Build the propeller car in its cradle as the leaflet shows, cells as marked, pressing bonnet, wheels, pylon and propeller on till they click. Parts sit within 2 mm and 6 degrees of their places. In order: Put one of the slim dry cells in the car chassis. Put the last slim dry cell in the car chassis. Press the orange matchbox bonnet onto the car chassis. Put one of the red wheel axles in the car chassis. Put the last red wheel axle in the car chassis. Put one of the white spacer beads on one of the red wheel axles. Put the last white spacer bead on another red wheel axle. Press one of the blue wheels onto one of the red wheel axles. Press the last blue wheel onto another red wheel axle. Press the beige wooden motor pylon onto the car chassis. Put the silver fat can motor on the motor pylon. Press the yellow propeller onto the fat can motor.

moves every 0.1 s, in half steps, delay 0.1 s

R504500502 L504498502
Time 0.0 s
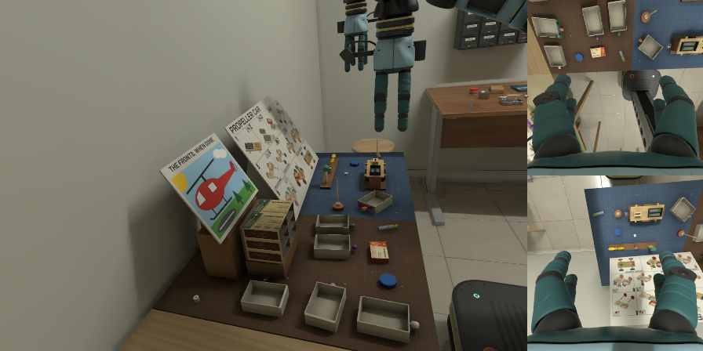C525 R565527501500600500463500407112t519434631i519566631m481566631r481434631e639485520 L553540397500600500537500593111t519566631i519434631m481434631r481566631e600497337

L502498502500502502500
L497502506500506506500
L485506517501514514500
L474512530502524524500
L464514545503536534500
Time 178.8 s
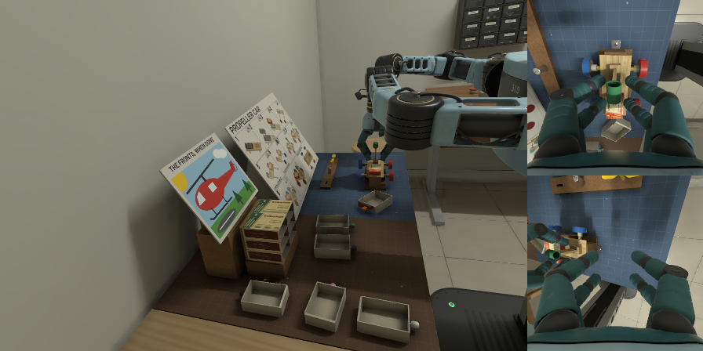C525 R582584505473591470521537591041t519471631i519529631m481529631r481471631e666548553 L571591471498600501595502468024t518520631i519480631m481479631r481520631e563544395

L500440498
L502440498
L500456498
hold
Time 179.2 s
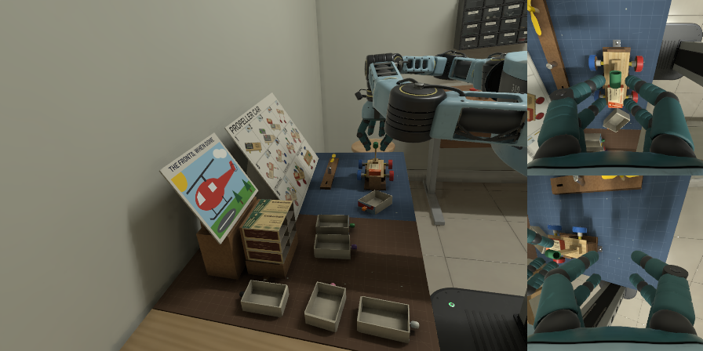C525 R582584505473591470521537591041t519471631i519529631m481529631r481471631e666548553 L571582471498600501595503468024t518520631i519480631m481479631r481520631e563540395

hold
Lt500495500i500506500m500506500r500494500
hold
Lt500495500i500506500m500506500r500494500
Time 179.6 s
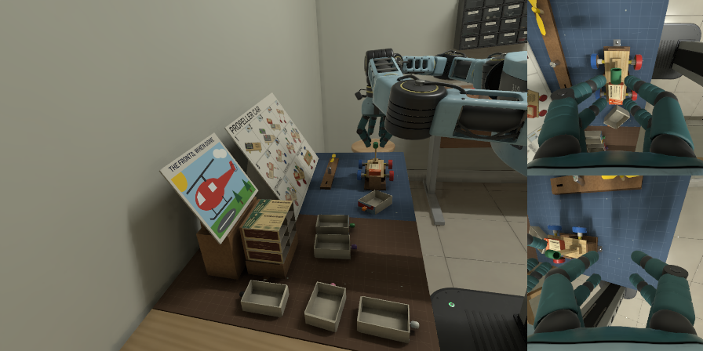C525 R582584505473591470521537591041t519471631i519529631m481529631r481471631e666548553 L571580471498600501595502468019t518518631i519482631m481482631r481518631e564539396

Lt500495500i500506500m500506500r500494500
Lt500495500i500506500m500506500r500494500
Lt500495500i500506500m500506500r500494500
Lt500495500i500506500m500506500r500494500
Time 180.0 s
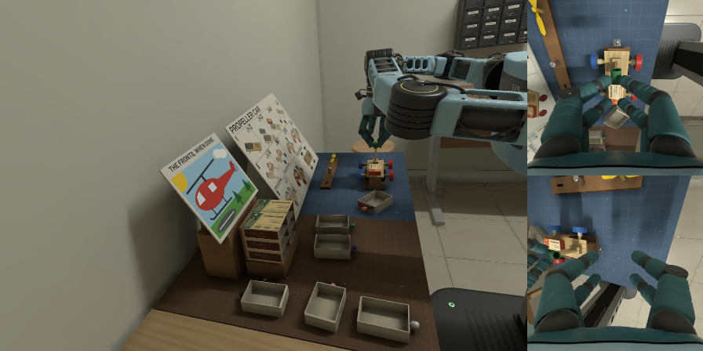C525 R582584505473591470521537591041t519471631i519529631m481529631r481471631e666548553 L571580471498600501595502468006t518512631i519489631m481489631r481511631e564539396

Lt500495500i500506500m500506500r500494500
Lt500495500
L502502498t500495497i500508496m500509496r500491496
L502508498t500493496i500512494m500512494r500488494
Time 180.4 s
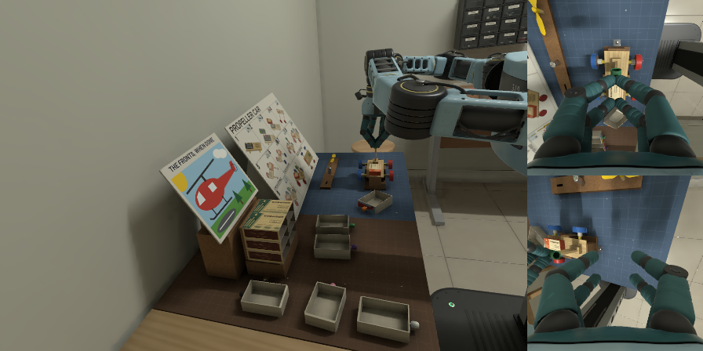C525 R582584505473591470521537591041t519471631i519529631m481529631r481471631e666548553 L571580471498600501595502468000t518507632i519493632m481493632r481506632e564539396

L502512498t500496498i500507497m500507497r500493497
L502514496t500496499
L500518496t500494498i500509496m500510495r500490495
L500522496
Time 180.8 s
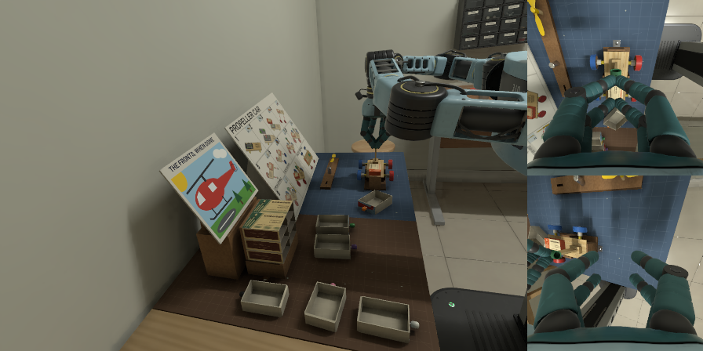C525 R583584505473591470521537591041t519471631i519529631m481529631r481471631e666548553 L571581471497600501595503468000t518506631i519495631m481494632r481506632e564539396

L498522498
Li500510496m500510496r500490496
hold
hold
L500520498
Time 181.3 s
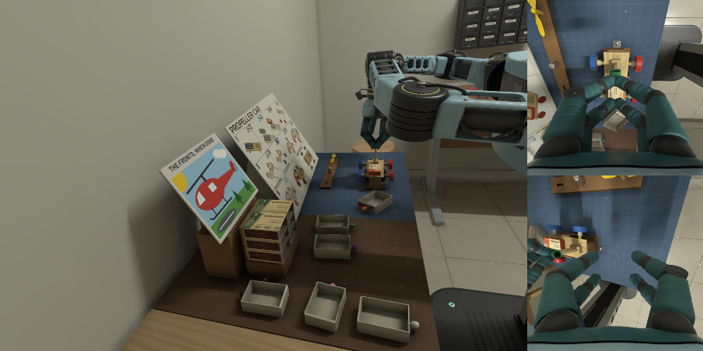C525 R583584504473591470521537591041t519471631i519529631m481529631r481471631e665548553 L571581471498600502595503468000t518506630i519494631m481494632r481505632e563540395

hold
L500516498
L500510498
L500502498
L500494498
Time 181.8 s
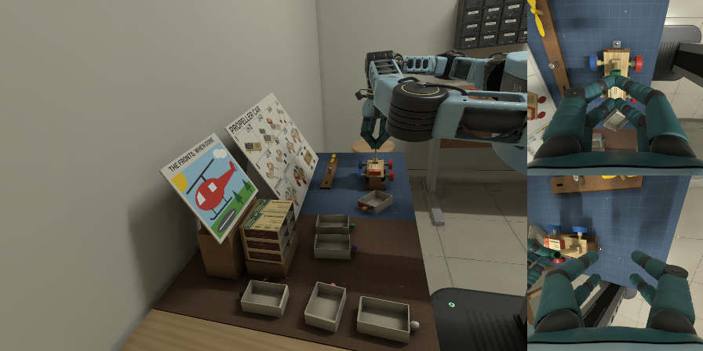C525 R582584505473591470521537591041t519471631i519529631m481529631r481471631e665548553 L571581471498600502595503468000t518506630i519494631m481494632r481505632e563540395

L500490496t500495499i500508497m500509496r500492496
Lt500502500i500500499m500501498r500500498
Lt500509500i500491500m500491499r500509499
Lt500512500i500487500m500487500r500513500
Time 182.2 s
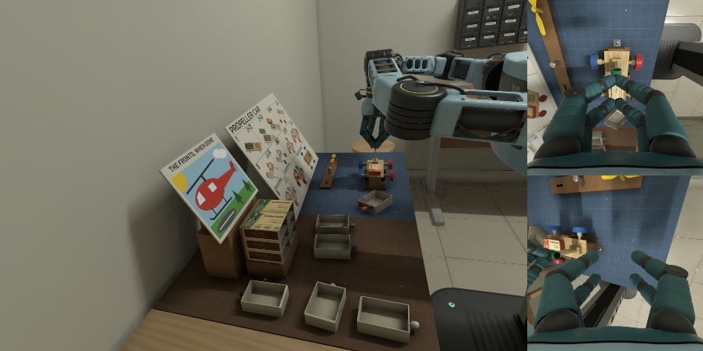C525 R582584505473591469521537591041t519471631i519529631m481529631r481471631e666548553 L570580471498600501595502468000t518508631i519494631m481493631r481507631e564539396

L502498498m500489500r500511500
hold
hold
hold
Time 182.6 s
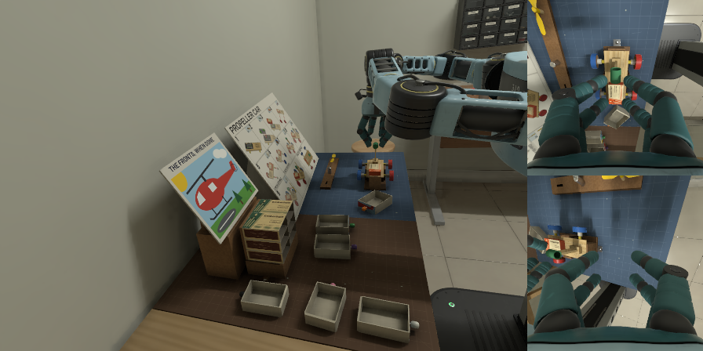C525 R582584505473591470521537591041t519471631i519529631m481529631r481471631e666548553 L571580471498600501595502468021t518519631i519482631m481481631r481518631e564539396

L502506498
L502518498
L502526498
L500524498
L500516496
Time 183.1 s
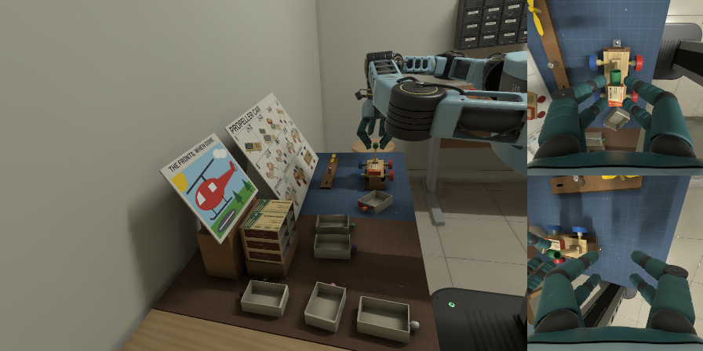C525 R582584505473591470521537591041t519471631i519529631m481529631r481471631e666548553 L571582471497600501595503468021t518519631i519481631m481481631r481519631e564540396

L502508496
hold
hold
Lt500499500i500502500m500501500r500499500
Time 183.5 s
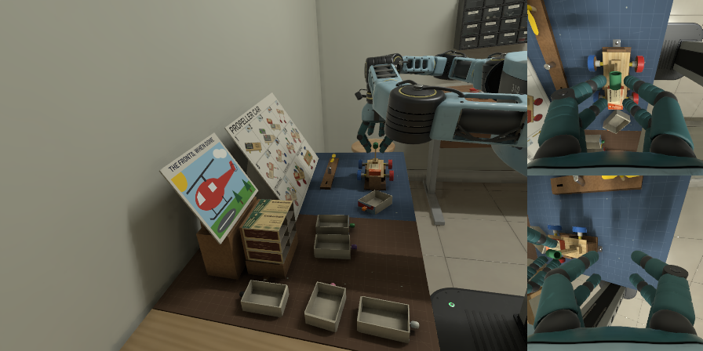C525 R582584505473591470521537591041t519471631i519529631m481529631r481471631e666548553 L571584471498600501595502468021t518519631i519481631m481481631r481519631e563541395

L500500498t500496499i500506498m500505499r500495499
Lt500499500i500501500m500501500r500499500
Lt500497499i500505499m500505499r500495499
Lt500498500i500502500m500502500r500498500
Li500503499m500503499r500497499
